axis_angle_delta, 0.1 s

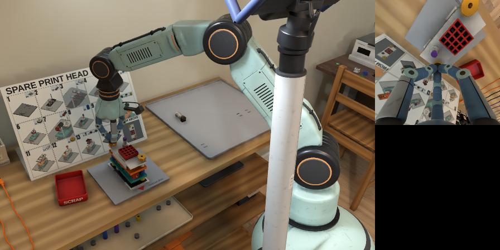R 475 302 130, 0 0 -100, -19 98 0, 4, tips 0 -10 147, 8 5 146, -9 5 147. Base. Camera -354 725 826, 61 -54 -57, -63 -77 6

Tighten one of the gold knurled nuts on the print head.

position: 0.0 0.0 0.0; rotation: 0.00 0.00 1.00 27.6; index: 0.0 0.0 0.0; middle: 0.0 0.0 0.0
base: 0.0 0.0 0.0
